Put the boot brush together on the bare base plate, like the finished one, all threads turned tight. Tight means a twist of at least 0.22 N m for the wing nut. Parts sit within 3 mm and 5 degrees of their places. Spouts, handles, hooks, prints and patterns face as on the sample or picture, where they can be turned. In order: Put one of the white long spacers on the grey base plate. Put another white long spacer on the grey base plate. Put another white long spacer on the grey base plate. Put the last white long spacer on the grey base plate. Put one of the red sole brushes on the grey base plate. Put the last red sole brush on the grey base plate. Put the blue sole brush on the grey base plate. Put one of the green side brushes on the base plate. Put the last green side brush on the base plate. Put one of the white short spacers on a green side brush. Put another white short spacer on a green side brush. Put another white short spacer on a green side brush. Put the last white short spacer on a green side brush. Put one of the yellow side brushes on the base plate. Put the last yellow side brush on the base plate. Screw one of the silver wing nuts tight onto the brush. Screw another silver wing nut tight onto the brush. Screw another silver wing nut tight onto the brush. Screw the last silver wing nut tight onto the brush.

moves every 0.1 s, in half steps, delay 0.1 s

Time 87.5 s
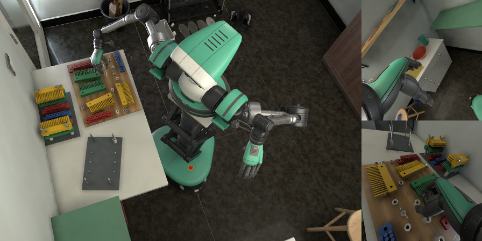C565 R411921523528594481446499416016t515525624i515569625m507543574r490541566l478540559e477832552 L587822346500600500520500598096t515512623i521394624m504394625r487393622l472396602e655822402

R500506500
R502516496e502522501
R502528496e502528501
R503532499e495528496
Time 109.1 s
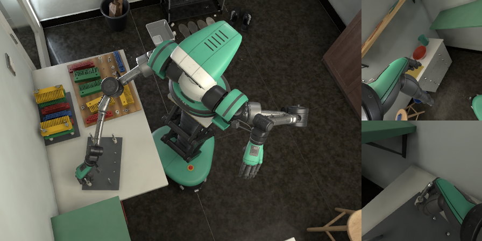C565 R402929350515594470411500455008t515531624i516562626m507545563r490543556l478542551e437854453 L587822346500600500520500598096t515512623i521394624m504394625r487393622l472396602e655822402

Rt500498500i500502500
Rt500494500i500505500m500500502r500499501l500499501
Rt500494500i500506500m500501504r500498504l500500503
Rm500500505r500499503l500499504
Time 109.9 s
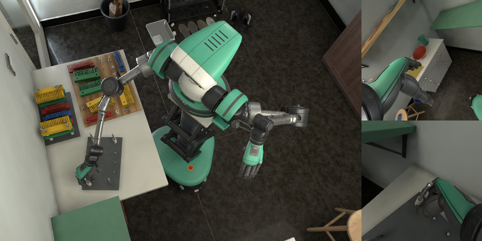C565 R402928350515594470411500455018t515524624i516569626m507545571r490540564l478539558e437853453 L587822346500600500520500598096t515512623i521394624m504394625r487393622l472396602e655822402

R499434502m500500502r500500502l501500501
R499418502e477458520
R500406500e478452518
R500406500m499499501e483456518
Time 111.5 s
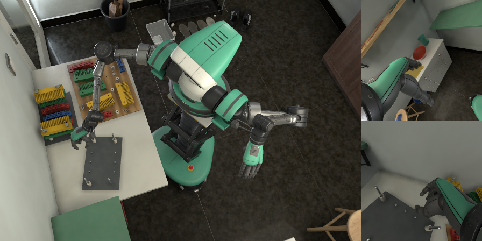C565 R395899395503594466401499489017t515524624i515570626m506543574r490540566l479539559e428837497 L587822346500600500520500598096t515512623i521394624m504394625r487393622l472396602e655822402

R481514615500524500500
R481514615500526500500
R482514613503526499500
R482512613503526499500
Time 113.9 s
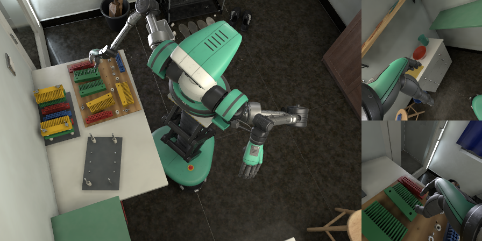C565 R397916534471594480444500583017t515524624i515570626m506543574r490540566l479539559e481815552 L587822346500600500520500598096t515512623i521394624m504394625r487393622l472396602e655822402

R528512591502520501500
R523512573500516500500
R514520544500510500500
R507526523500506500500
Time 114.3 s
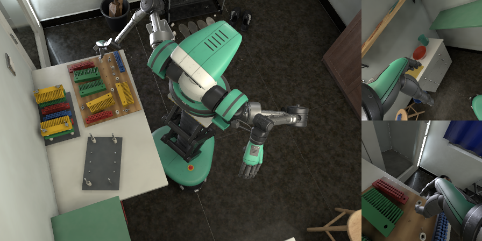C565 R402919550469594484454500589017t515524624i515570626m506543574r490540566l479539559e486815553 L587822346500600500520500598096t515512623i521394624m504394625r487393622l472396602e655822402

R502520505
hold
hold
hold
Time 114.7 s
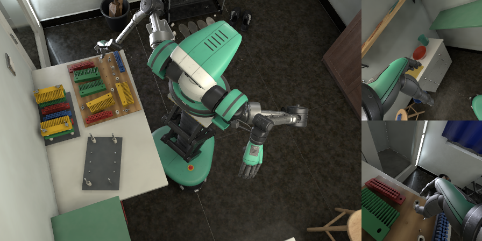C565 R402922551469594484455500589017t515524624i515570626m506543574r490540566l479539559e485817553 L587822346500600500520500598096t515512623i521394624m504394625r487393622l472396602e655822402

hold
R496510498
R494522495
R495530496
R498530499
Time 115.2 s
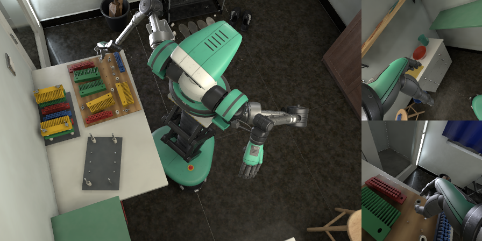C565 R402926550469594484455500589017t515524624i515570626m506543574r490540566l479539559e483820553 L587822346500600500520500598096t515512623i521394624m504394625r487393622l472396602e655822402

R500526500
R500518500
R500510500
hold
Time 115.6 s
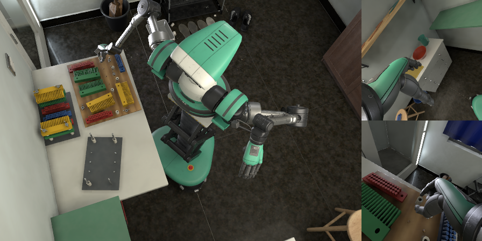C565 R402930550469594484455500589017t515524624i515570626m506543574r490540566l479539559e481822553 L587822346500600500520500598096t515512623i521394624m504394625r487393622l472396602e655822402

R500500500501500498500
hold
hold
Rt500503500i500496500
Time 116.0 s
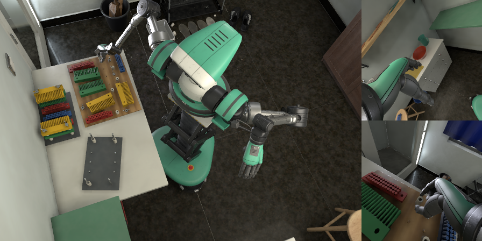C565 R402930550469594484455500589017t515524624i515570626m506543574r490540566l479539559e481822553 L587822346500600500520500598096t515512623i521394624m504394625r487393622l472396602e655822402

Rt500505500i500494500
Rt500505500i501494500
Rt500505500i501494500
Rt500504500i501494500
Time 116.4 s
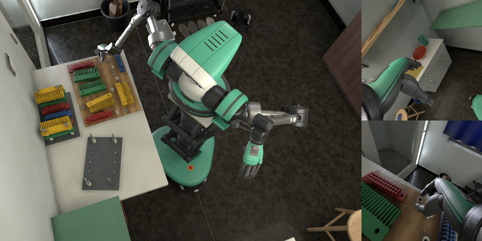C565 R402930550469594484455500589009t515530624i516563626m506543574r490540566l479539559e481822553 L587822346500600500520500598096t515512623i521394624m504394625r487393622l472396602e655822402

Rt499504500i500494500
Rt500502499i500497499
Rt500506498i500493497m500500498r500500499l500500499
Rt501511497i502490496m500500497r500500497l500500497
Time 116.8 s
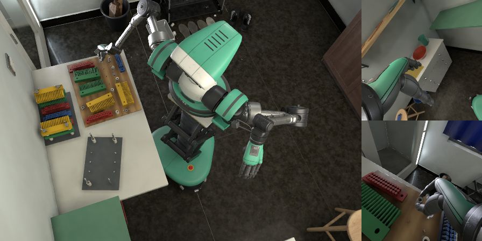C565 R402930550469594484455500589006t515530624i516560626m506543574r490540566l479539559e481822553 L587822346500600500520500598096t515512623i521394624m504394625r487393622l472396602e655822402

Rt501512496i502489496m500500497
R500496500t501512497m500500497r500500497l501501497
R500480500m500500497r500500497
R501462498m500500497l501501498
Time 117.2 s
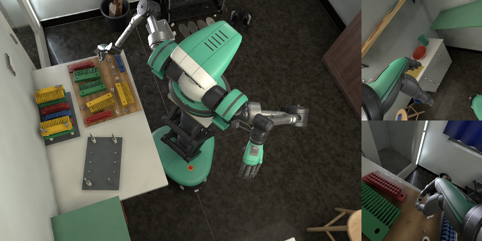C565 R402929550469594484455500589005t515531624i516559625m507544570r490540562l479540555e481821553 L587822346500600500520500598096t515512623i521394624m504394625r487393622l472396602e655822402

R498442486500498500500m500500497r500500497l500500498
R492432470500494500500
R486442445500488500500m500500497r500501497l500500498
R480458420500482500500
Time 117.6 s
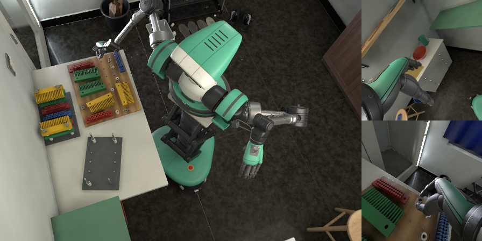C565 R400916544470594483452500588005t515531624i516559625m507544567r490540559l479540553e484814553 L587822346500600500520500598096t515512623i521394624m504394625r487393622l472396602e655822402

R474472401500478500500m500500497r500501498l500501498
R471478393500476500500
R471482392498476499500
R474482391497478501500m500501498r500501499l500501499
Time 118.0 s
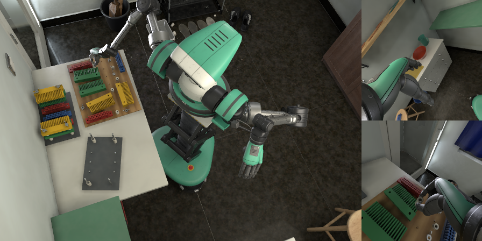C565 R395911523473594479438500579005t515531624i516559625m507544564r490541557l478541551e478814551 L587822346500600500520500598096t515512623i521394624m504394625r487393622l472396602e655822402

R474480391499478502500
R474480391500476500500
R474480391500476500500r499502499e456526486
R476480391500476500500e455526483
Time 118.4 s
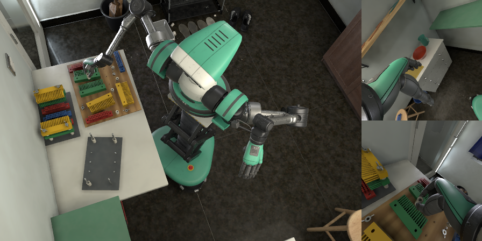C565 R390907501477594475426500567006t515531624i516559625m507545562r490542556l478542551e469818548 L587822346500600500520500598096t515512623i521394624m504394625r487393622l472396602e655822402

R481480390499476502500
R488480390500476500500
R493478388498476499500
R497478388498476499500
